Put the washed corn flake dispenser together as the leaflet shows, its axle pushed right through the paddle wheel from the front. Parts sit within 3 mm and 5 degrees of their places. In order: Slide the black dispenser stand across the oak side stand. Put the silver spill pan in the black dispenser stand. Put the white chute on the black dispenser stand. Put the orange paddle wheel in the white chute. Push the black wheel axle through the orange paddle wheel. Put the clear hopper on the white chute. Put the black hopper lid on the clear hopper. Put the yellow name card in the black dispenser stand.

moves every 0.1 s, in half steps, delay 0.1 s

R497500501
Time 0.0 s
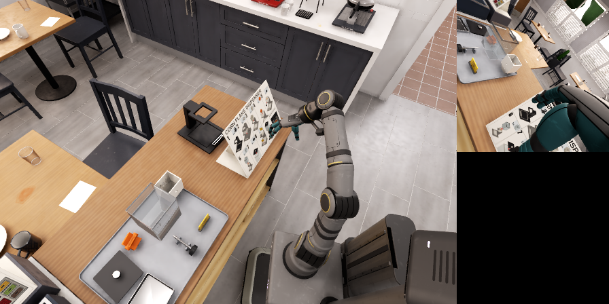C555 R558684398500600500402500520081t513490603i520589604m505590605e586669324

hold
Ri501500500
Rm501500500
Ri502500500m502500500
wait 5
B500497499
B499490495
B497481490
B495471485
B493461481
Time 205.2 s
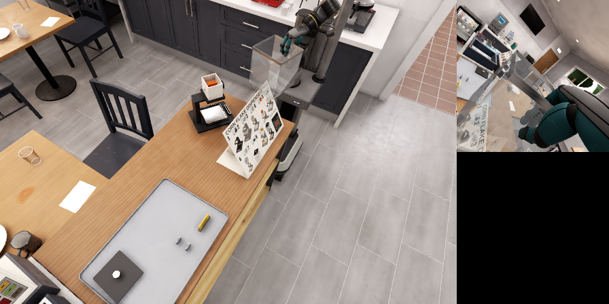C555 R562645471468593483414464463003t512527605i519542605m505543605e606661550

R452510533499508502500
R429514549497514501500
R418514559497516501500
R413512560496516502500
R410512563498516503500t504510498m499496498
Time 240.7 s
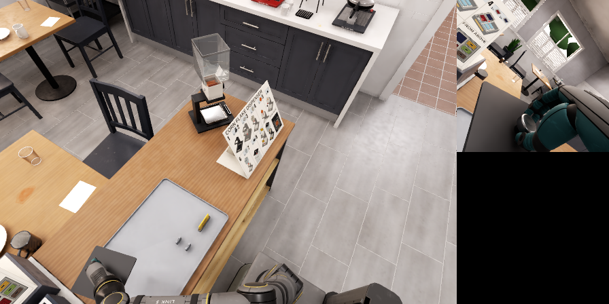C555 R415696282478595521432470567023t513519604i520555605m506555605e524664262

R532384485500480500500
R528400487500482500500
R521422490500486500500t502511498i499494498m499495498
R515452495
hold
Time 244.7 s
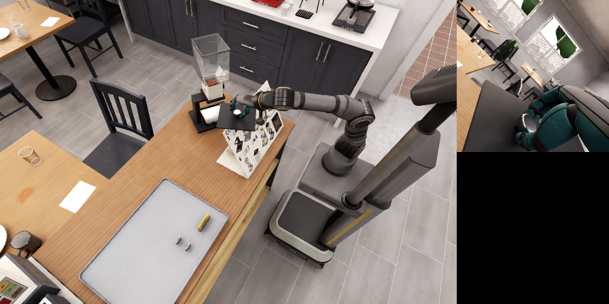C555 R518673422475595518423470557023t513520605i520555605m505555606e625661411

B499445500
B499449500
B499453500
B499457500
Rt500511497 B499462500
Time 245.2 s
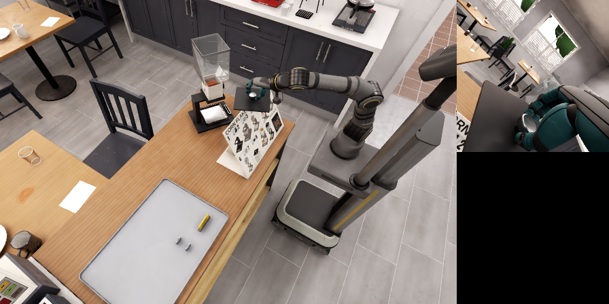C555 R533673445475595518423470557023t513520605i520555605m505555606e640661433

B499467500
B499473500
B500478500
B500484500
B500489500
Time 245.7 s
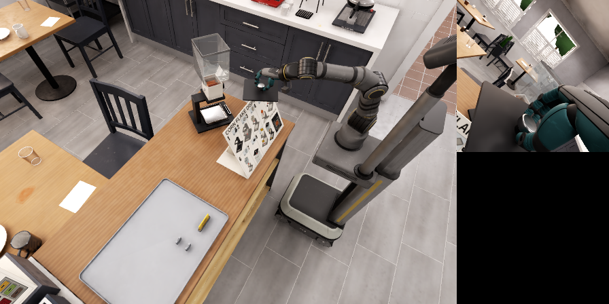C555 R540673456475595518423470557023t512520604i520555605m505555606e647661445

hold
B500497503
B500496508
B500492514
B500487521
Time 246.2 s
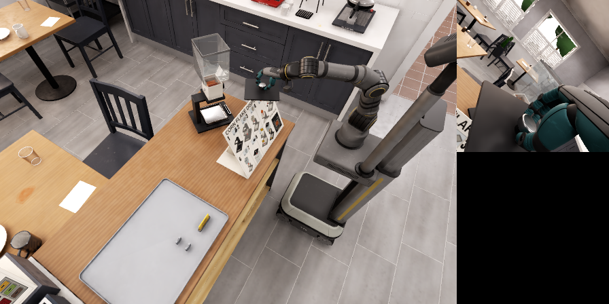C555 R541673455475595517422470555023t512520604i520555605m505555606e649661446

B500483528
B500479534
B501476540
B502472546
B502468552
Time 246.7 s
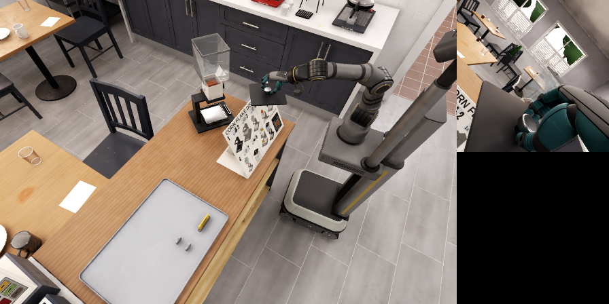C555 R547673447473595514416470544023t512520604i520555605m505555606e655661452

B501465558
B502462563
B503460568
B503457572
B503455575
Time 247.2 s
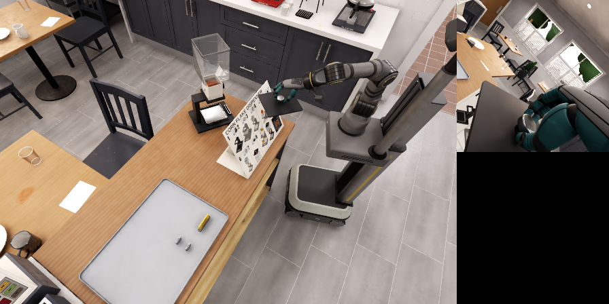C555 R560673434470595507407470523023t512520604i520555605m505555606e664661465

B503453578
B503451581
B504450583
B504449585
B504448586
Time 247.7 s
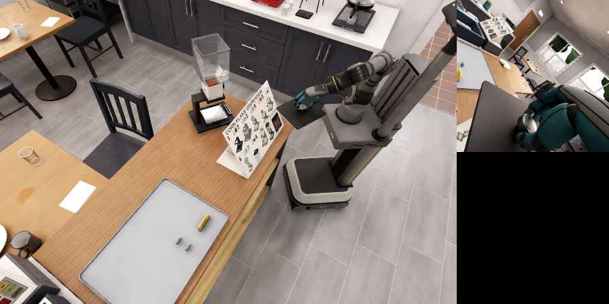C555 R581673423470595498405470494023t512520604i520555605m505555606e670661483

B504448586
B504448586
B504448586
B504449584
B504450582
